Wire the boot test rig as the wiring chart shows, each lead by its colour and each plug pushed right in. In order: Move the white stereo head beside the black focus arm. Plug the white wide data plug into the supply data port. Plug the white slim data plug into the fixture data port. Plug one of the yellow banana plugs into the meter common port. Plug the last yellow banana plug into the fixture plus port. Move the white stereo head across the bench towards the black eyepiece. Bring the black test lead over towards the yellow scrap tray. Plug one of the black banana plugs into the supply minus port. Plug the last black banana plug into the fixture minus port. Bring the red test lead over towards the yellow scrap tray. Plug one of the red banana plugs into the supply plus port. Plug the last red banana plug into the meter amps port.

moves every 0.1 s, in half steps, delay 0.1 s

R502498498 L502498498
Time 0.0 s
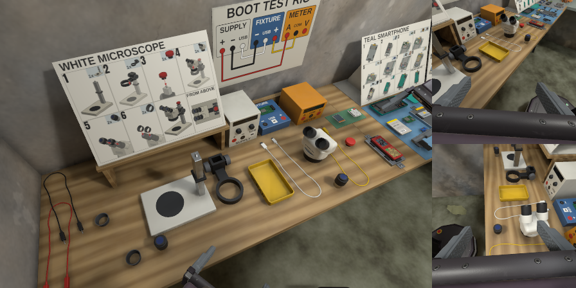C550 R626624369425563482468489594110e730593327 L506629280548552571582503442110e523588169

B504503497
B514510490
B527519482
B538526475
B543530472
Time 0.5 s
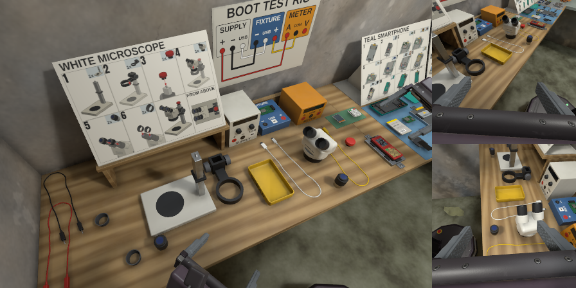C550 R624623373424563485472489595110e726593328 L501628289550552569580503439110e515588176

B542529472
B535525477
B524517484
B510507492
hold
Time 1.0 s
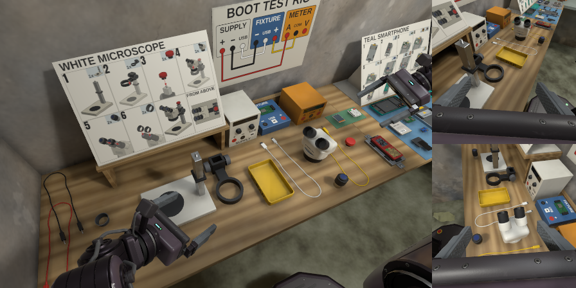C550 R613624385423564491480489597110e712593329 L483630311557552564574502433110e488588198

hold
hold
hold
hold
hold
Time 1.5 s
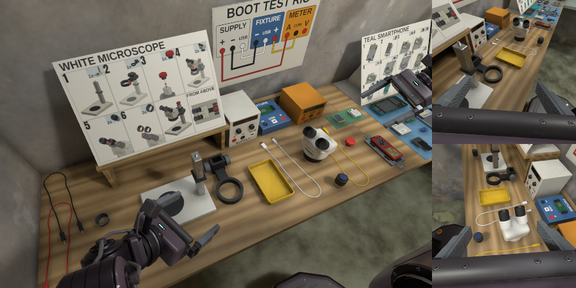C550 R615623384423563491480489597110e712593330 L485629311557552564574503433110e488588199

hold
hold
hold
R496514504500496498500 L488502510496486502485
R490530510498492496500 L474506524492468504460
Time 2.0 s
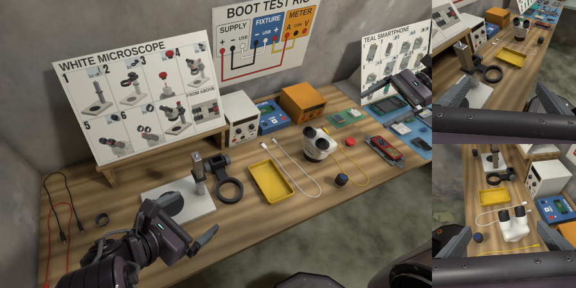C550 R615624384423563491480489597110e712593330 L484629311556552565575503434110e488588199

R484554520496488496500 L460508535490450504460
R480574528496484494500e449522559 L447510543488436504460
R476588532494480492500e437510563 L441510547490428504460
R474590534496480492500e431500567 L439508545496426504460
R474588532496480492500e425490563 L439506543502426504473
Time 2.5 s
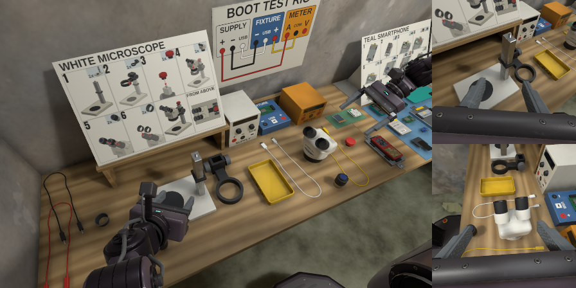C550 R609643391429567477465495593110e701598343 L471632322514560579598501482054e490591197

R476580528496482492500e421484559 L439506541506426502500
R484558522498486494500e433482543 L439506539510426502500
R492538512498492496500e454488529 L444504537514430504500
R498518506500496498500e474490514 L456502527514442504500
R502504500e490496506 L470500518512458504500
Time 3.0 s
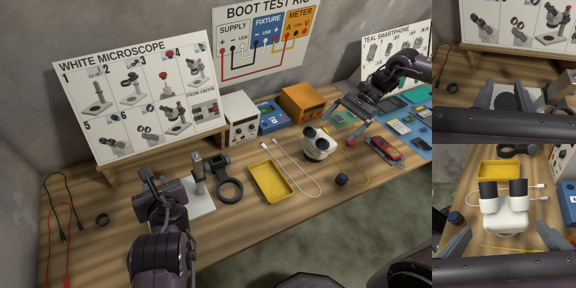C550 R604659398437569465452500588110e684595355 L455634334460554574588501547034e483591204

L486498508508478504500
hold
hold
hold
hold
hold
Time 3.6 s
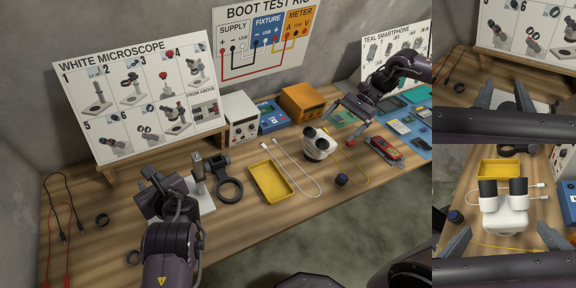C550 R604659398437569466452500588110e683594356 L452634336449550570581500559034e480590210

hold
R502498496
hold
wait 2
R492508492
R482520488500502500500e496504504
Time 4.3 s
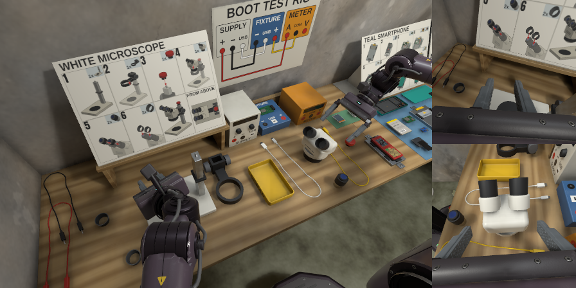C550 R604659398437569466452500588110e683594356 L452634336449550570581500559034e480590210

R470534482500504500500e496512504
R462540478500504500500e492522504
R464540478e488526502
R470532482e488518502
R474530484500502500500
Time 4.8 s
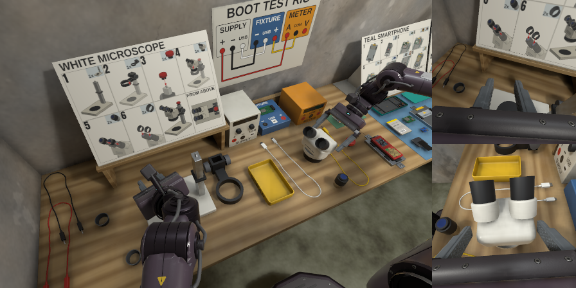C550 R596668393436569467454500589110e682598356 L452634336449550570581500559034e480590210

R476528484
R478522486
R484516490
R492510492
hold
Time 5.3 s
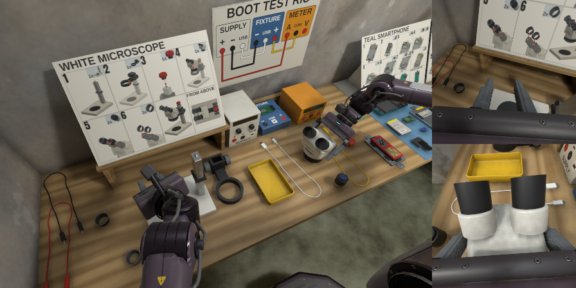C550 R589675390436570467454500589110e680602356 L452634336449550570581500559034e480590210

hold
R502498500500500500460
R502498500500500500460
R502498498500500500460
hold
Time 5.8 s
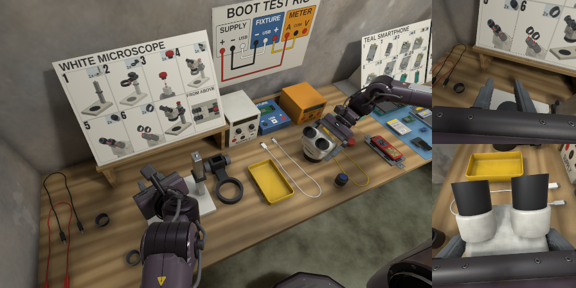C550 R589676390436570467454500589102e680602356 L452634336449550570581500559034e480590210

R502500496500500500460
R502500496500500500490 L502498498
R502500496500500500490
R502500496500500500490
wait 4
R502486496
R502472496
R498444498
R494426494
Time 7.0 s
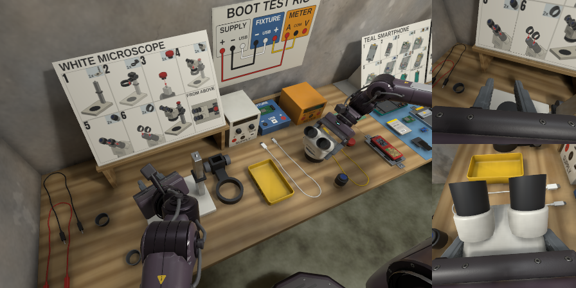C550 R589673389437570467455501589098e681602356 L452635336449550570581500559034e480591210

R482428482502502502500
R464448466500504502500
R439472445500506500500
R421488431500508500500
R413492421500508502500
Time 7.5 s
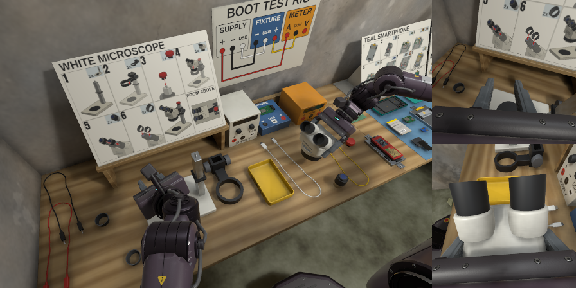C550 R578661380436570470458500591098e683599355 L452634336449550570581500559034e480590210

R413492421500508502500
R413492421500508502500
R413492421500508502500
R413492421500510502500
R411492421500510502500
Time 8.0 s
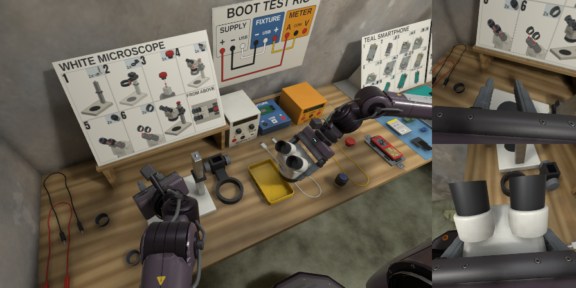C550 R553661359433570475466501594098e674606358 L452635336449550570581500559034e480590210

R413492421500508502500
R413492419500508502500
R415492421500510502500
R419494425500508502500
R437504439500506502500
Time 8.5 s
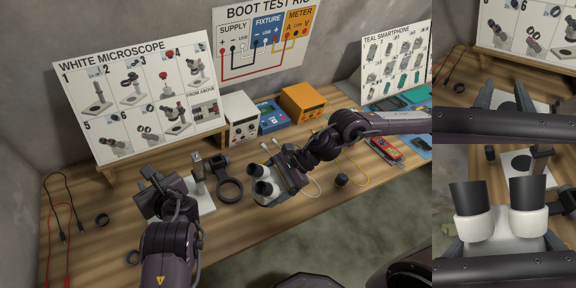C550 R528661338431570481474501597098e653612360 L451635336449550570581500559034e480590210

R457514459500506502500
R478530478
R492540490
R500538496
R504526498
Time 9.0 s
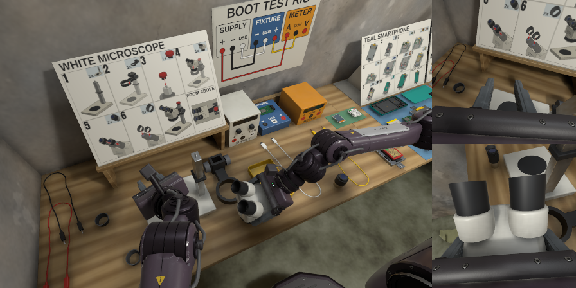C550 R519670330430570483477501597098e641618358 L452635336449550570581500559034e480590210

R504510498
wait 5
R504492500
hold
R506492500
hold
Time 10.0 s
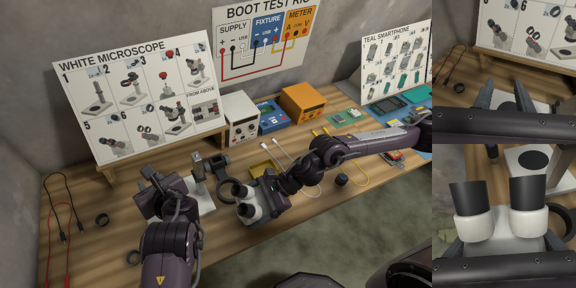C550 R519673330430570483477500597098e641620357 L452635336449550570581500559034e480590210

hold
hold
R502498498
R502502498
R504506498
R504504500
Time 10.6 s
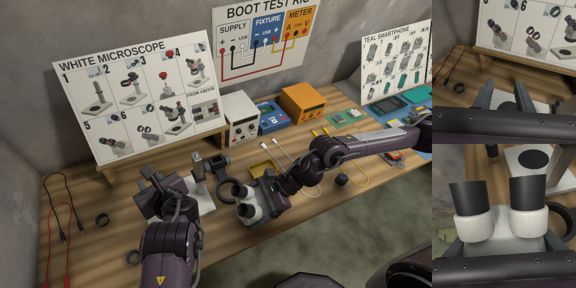C550 R519674330430570483477500597098e642620357 L452635336449550570581500559034e480590210

R504502500
R504502498
R506502498
R504494498
hold
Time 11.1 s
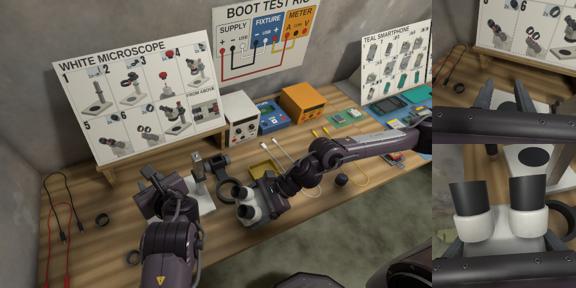C550 R519676330430570484477500597098e642621356 L452635336449550570581500559034e480590210

hold
hold
hold
hold
R504498498500500500514
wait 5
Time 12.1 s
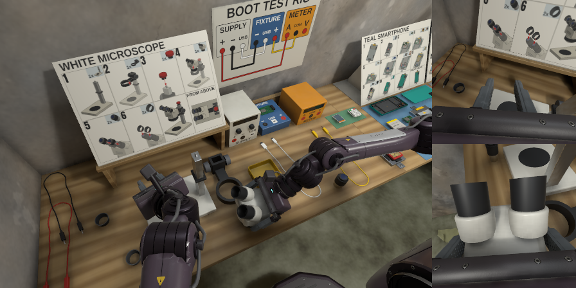C550 R519676330430569483477500597110e642621356 L452634336449550570581500559034e480590210

hold
hold
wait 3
R512486502
R526472504
R542456509
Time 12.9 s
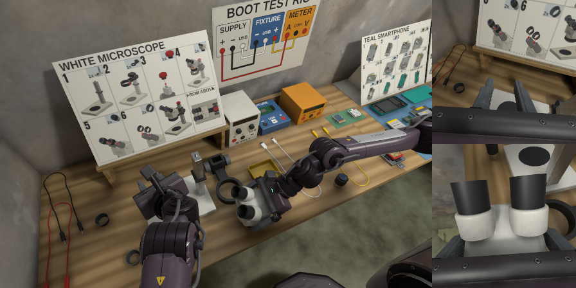C550 R520675330430570483477500597110e642620357 L452635336449550570581500559034e480590210

R554444513
R556440517
R554446523500502500475
R547464545500516496500
R541484573500532492460
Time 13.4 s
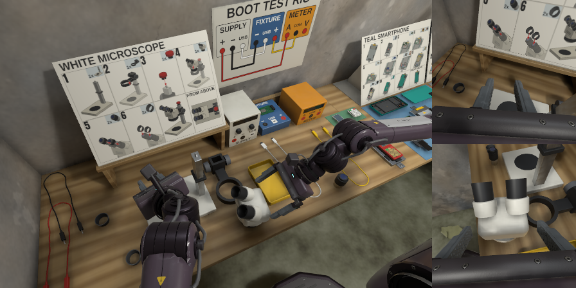C550 R533661335430569484478500598110e656614359 L452634336449550570581500559034e480590210

R535498594500542492460
R531508606500548492460
R529510612500550494460
R531510612502550496500
R533510610502550500500
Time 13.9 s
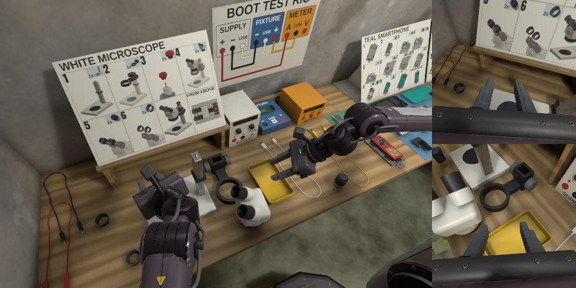C550 R542661361434574511518501598046e663611359 L452635336449550570581500559034e480590210

R533510610502550502500
R533510608504550504500
R529512602506550506500
R521528582506552506500
R509544554506550506500
